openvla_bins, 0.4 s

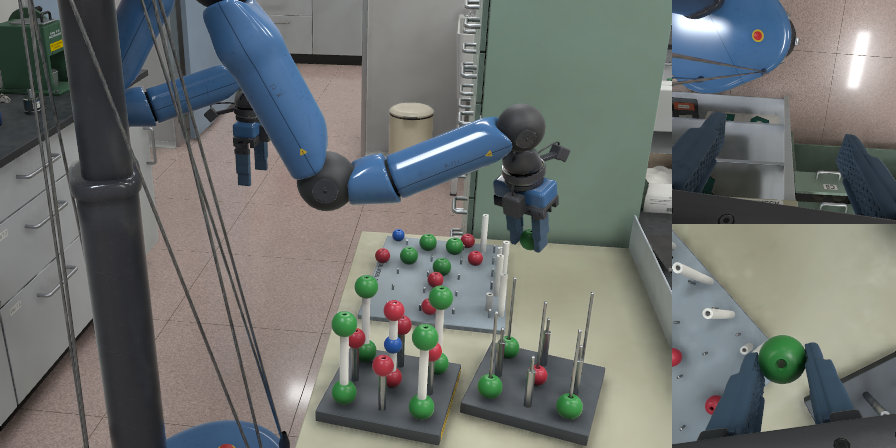R 334 25 1373, 20 79 58, 73 28 -63, 36. L -186 -116 1772, 0 91 40, 27 -39 88, 94. Base. Camera 761, 0 -91 -41

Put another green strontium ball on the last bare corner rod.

149 150 60 128 128 128 83 128 128 128 128 128 128 255 128 128 128
